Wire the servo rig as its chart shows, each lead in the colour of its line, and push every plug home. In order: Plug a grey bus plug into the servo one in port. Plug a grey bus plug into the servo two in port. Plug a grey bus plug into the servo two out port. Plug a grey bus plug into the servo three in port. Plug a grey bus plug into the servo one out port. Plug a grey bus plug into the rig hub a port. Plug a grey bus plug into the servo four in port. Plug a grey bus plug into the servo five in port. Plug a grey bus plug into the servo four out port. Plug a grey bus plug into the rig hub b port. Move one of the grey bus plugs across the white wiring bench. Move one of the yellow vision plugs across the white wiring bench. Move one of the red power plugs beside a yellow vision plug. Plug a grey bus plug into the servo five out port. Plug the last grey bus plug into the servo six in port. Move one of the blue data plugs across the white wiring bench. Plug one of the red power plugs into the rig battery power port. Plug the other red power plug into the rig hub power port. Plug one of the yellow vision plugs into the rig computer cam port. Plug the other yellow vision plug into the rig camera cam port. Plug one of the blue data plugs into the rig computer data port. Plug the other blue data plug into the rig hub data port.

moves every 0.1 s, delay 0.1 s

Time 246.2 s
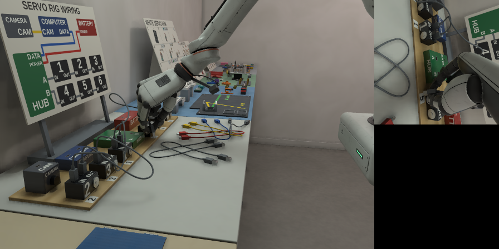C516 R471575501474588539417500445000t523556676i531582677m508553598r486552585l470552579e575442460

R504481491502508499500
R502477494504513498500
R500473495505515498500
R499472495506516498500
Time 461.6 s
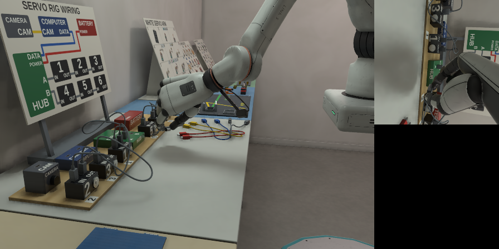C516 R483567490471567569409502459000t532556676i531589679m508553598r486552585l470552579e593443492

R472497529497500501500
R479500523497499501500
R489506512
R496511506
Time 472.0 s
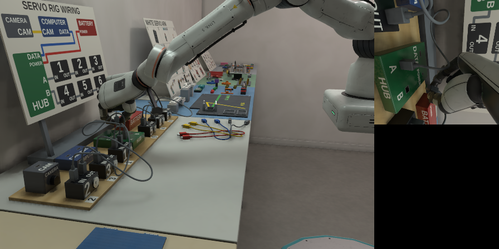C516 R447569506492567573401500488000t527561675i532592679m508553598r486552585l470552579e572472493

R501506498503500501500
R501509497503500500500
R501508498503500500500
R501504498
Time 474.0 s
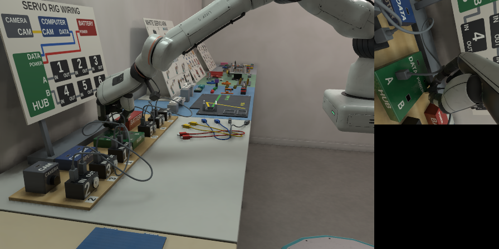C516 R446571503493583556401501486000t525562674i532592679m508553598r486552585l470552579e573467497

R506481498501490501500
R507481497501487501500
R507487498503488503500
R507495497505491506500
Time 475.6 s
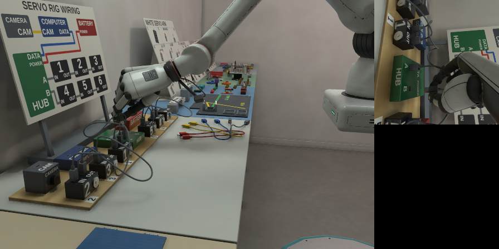C516 R451563496443572539429482431000t526562674i532592679m508553598r486552585l470552579e584448507

R503498500497490497500
R502498499498490496500
R502498498499490496500
R502498499500491495500
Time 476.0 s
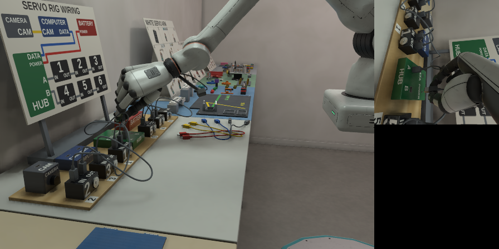C516 R452563494442576529440484422000t526562674i532592679m508553598r486552585l470552579e584448511

R501498499501492495500
R501498497503492495500
R502498497504493495500
R503498498503492496500
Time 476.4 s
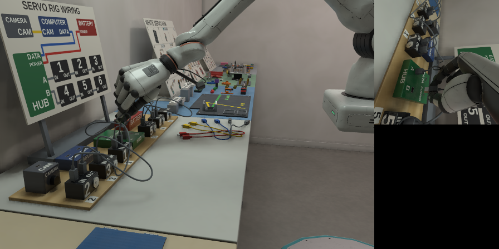C516 R453563493445579526449492415000t526562674i532592679m508553598r486552585l470552579e583448512

R505500500501490498500
R507503502499487500500
R508504503497484501500
R508505504495483502500
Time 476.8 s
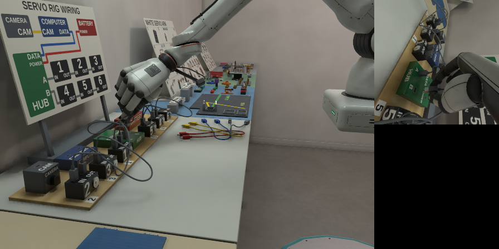C516 R454564492442580518462494408000t526562674i532592679m508553598r486552585l470552579e583449514

R508505504495484502500
R507504504496486502500
R505502503497490502500
R504501502498493501500
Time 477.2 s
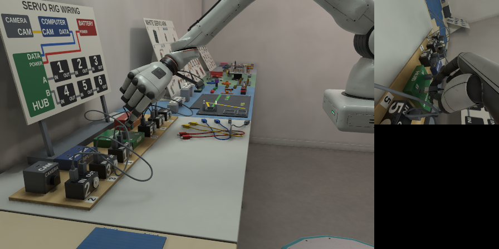C516 R457567493438578499485487402000t526562674i532592679m508553598r486552585l470552579e579453521

R502500501
R501500501499499500500
hold
hold
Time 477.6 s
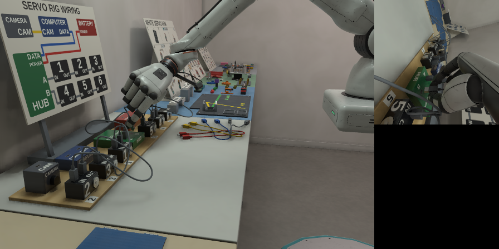C516 R458567493438578496488486402000t526562674i532592679m508553598r486552585l470552579e579454522

R501498500
hold
hold
hold
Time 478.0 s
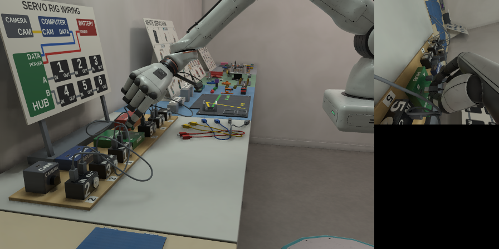C516 R458567493438578496488486402000t526562674i532592679m508553598r486552585l470552579e579454522

hold
hold
hold
hold
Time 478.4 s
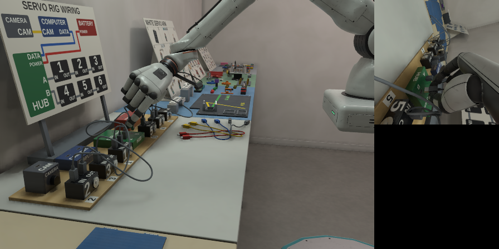C516 R458567493438578496488486402000t526562674i532592679m508553598r486552585l470552579e579454522

R501499500500501501500
R501502501498503504500
R502504501497505507500
R502506501496507509500
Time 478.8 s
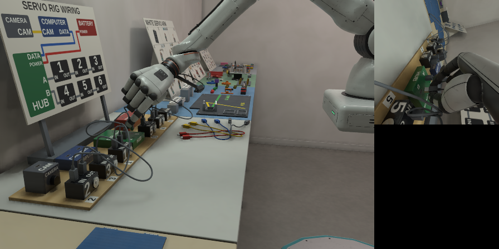C516 R457568493434575497485483403000t526562674i532592679m508553598r486552585l470552579e579454522

R502505501496507509500
R502504502
R501501502500501502500
hold
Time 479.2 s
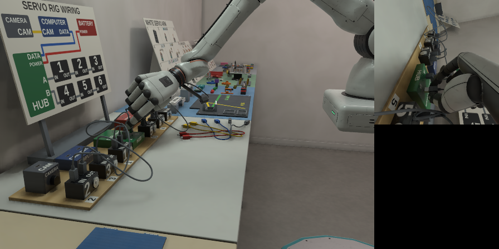C516 R457569493428569499480478404000t526562674i532592679m508553598r486552585l470552579e579454522

hold
R501500500
R500500500
R500500500
hold
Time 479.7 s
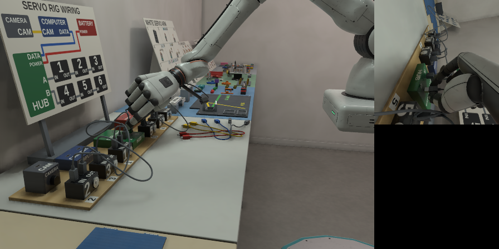C516 R457569493428569500480478404000t526562674i532592679m508553598r486552585l470552579e579454521

R501501501
R501502501
R501502501
R501501501
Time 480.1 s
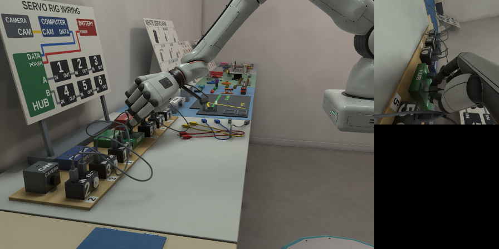C516 R457570493428569500480478404000t526562674i532592679m508553598r486552585l470552579e578455522

R501501500
hold
hold
R502501501
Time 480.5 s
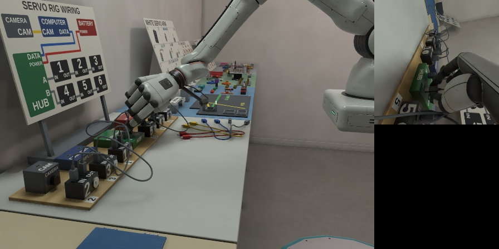C516 R457571493428569500480478404000t525562674i532592679m508553598r486552585l470552579e578455522

R502503501
hold
hold
R502501501
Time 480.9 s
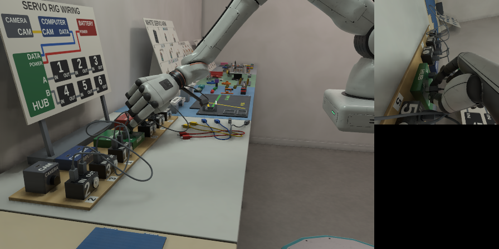C516 R457571493427569499480478404000t525562674i532592679m508553598r486552585l470552579e578455522

hold
hold
R503502501
R504502502
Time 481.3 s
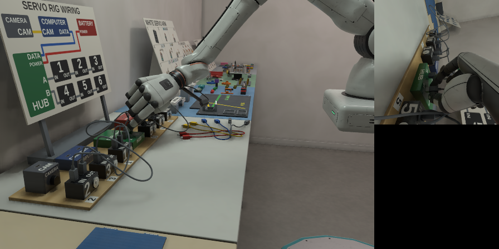C516 R457571493427569499480478404000t525562674i532592679m508553598r486552585l470552579e578455522

R503503502
R502503501
hold
R503502501
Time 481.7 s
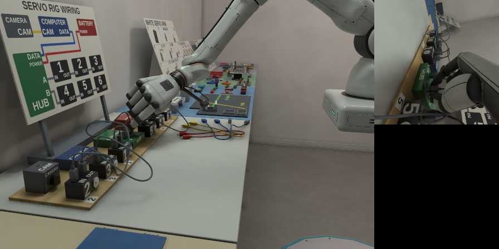C516 R458572493427569499480478405000t525563674i532593679m508553598r486552585l470552579e578456522

hold
hold
R502501501
R501500501
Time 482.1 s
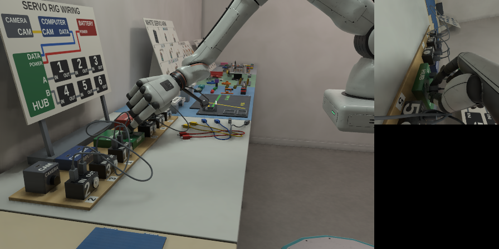C516 R458572493427569499480478405000t525563674i532593679m508553598r486552585l470552579e578455522

hold
hold
Rt506487503i497503500
Rt508482503i497505499
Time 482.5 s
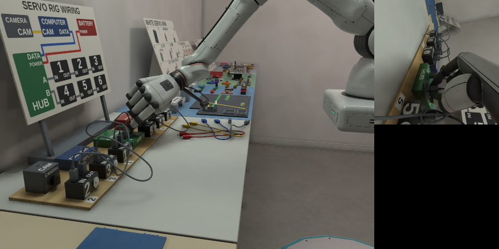C516 R458572493427569499480478405000t526561675i532593679m508553598r486552585l470552579e578456522

Rt509482503
R502501501t508480503i498503499
Rt507481504i500498500
Rt505486503i501496500
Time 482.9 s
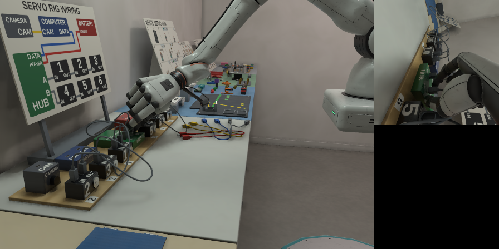C516 R458571493427569499480478404007t532547677i529597678m508553598r486552585l470552579e578455522

Rt503493503
Rt501504501
R501502503499499500500t499514498
Rt497517496
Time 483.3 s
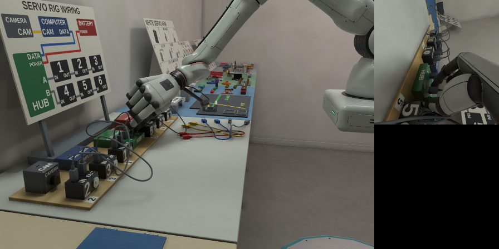C516 R458571493428569500480479404008t532544679i530594678m508553598r486552585l470552579e578455522

Rt496512497i500498499
Rt497507498i499495499
Rt501499499i499494498
R501498500500499499500t500493500i499493498
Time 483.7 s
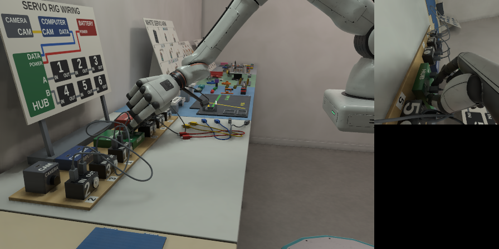C516 R458572494428569499480478404000t528555677i529594678m508553598r486552585l470552579e578456522

R500495500501499497500t500489500i500493498
R500491500503498494500i501495499
R499490500506498492500t501496499i501498500
R499490501507498492500t502505499i501501502
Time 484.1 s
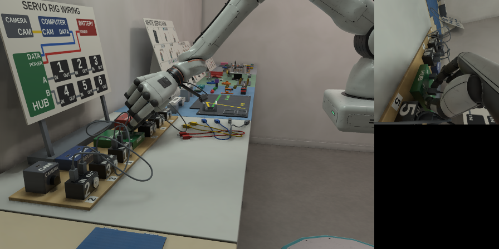C516 R458570493432574500481483403004t528546676i530589677m508553598r486552585l470552579e578454521

R499493500506499494500i501503502
R500494500504500496500t501506501i500505502
Ri499505500
R501498500501500499500t500501501i499502499
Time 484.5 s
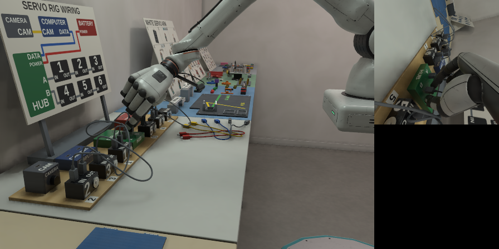C516 R457568493438579506481492402000t530552677i530595679m508553598r486552585l470552579e580452520

Rt500499501i499499499
Rt499499500i500498499
Rt499493500
hold
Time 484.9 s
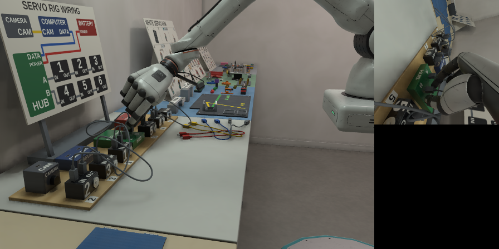C516 R457569493439579506481493402001t530551677i530594678m508553598r486552585l470552579e580452519

Ri500499500
hold
hold
hold
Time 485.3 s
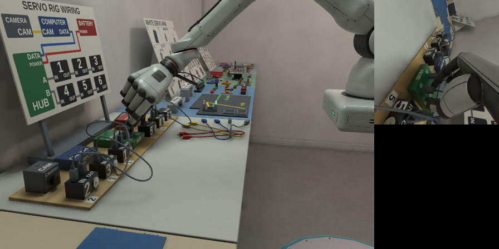C516 R457569493439579506481493402006t529546677i530594678m508553598r486552585l470552579e580452519

hold
hold
hold
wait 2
R500496500499500497500
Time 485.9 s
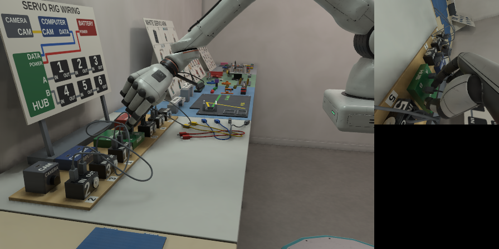C516 R457569493439579506481493402006t529546677i530594678m508553598r486552585l470552579e580452519

R499493499499499494500
R498491498499499492500
R498491497500500492500
R498492497501500493500
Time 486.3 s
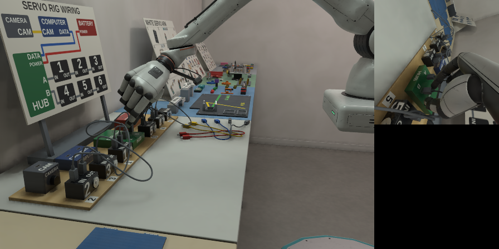C516 R457566492446584505481494402006t529546677i530593678m508553598r486552585l470552579e579454519

R500495498501500495500
R500497500500500497500
hold
hold
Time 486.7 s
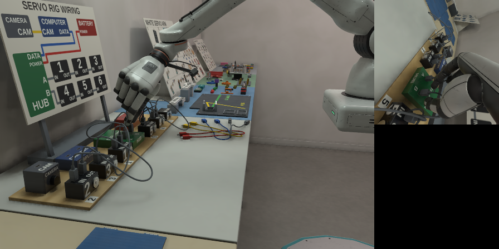C516 R456565491452588506481496402006t529546677i530593678m508553598r486552585l470552579e578455519

hold
Ri500495500
Ri501495500
Ri501495500
Ri500495500
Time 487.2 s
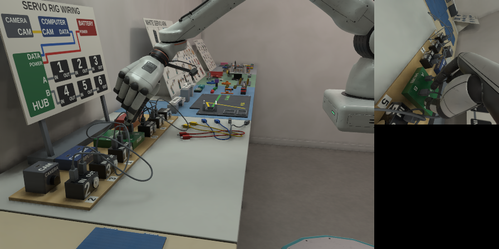C516 R456565491452588506481496402004t529546677i530589678m508553598r486552585l470552579e578455519

Ri500495500
Ri500495500
Ri500495500
Ri499495500
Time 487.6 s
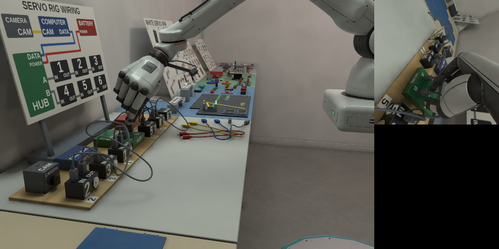C516 R456565491452588506481496402001t529546677i531583678m508553598r486552585l470552579e578455519

Ri499495499
Ri499495499
Ri500495499
Ri500495499
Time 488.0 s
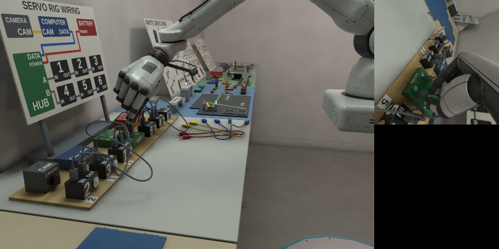C516 R456565491452588506481496402000t529546677i529577678m508553598r486552585l470552579e578455519

Ri500495499
Ri500496500
Ri500498500
Ri500501500
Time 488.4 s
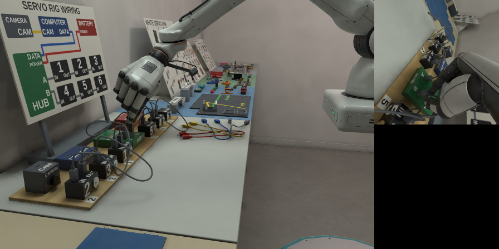C516 R456565491452588505481496402000t529546677i530575678m508553598r486552585l470552579e578455519

Ri501505501
Ri500505501
Ri499505500
Ri498505500
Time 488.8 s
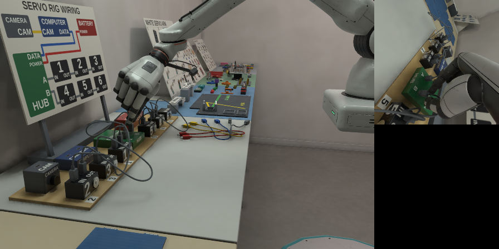C516 R456565491452588506481496402000t529546677i530578679m508553598r486552585l470552579e578455519

Ri499505500
Ri500505500
Ri501504500
Ri501502500
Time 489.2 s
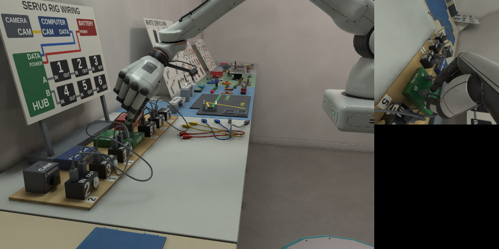C516 R456565491452588506481496402002t529546677i529585678m508553598r486552585l470552579e578455519

hold
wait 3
R502499503
R503499504
hold
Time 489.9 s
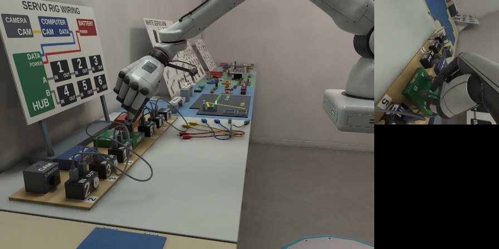C516 R457565492452588506481496402003t529545677i530586678m508553598r486552585l470552579e578455519

R501499502
hold
hold
Rt500511500i501495500
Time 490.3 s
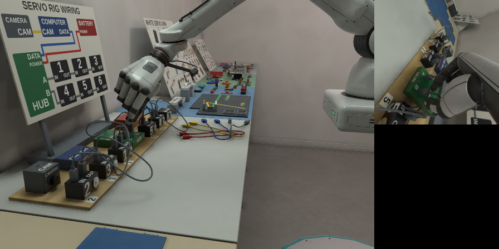C516 R457565492452588506481496402003t529545677i530586678m508553598r486552585l470552579e578455519

Rt500514498i500488496
Rt501515497
Rt501509498i499489496
Rt501512497i500489496
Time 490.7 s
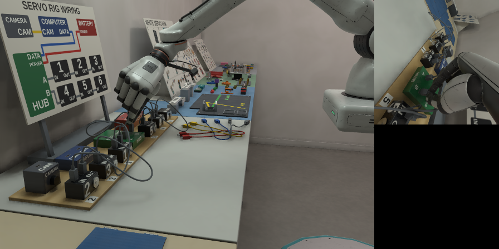C516 R457565492452588506481496402000t530556676i530579677m508553598r486552585l470552579e578455519

Rt502517495
Rt502521492
Rt503524491
Rt503525489
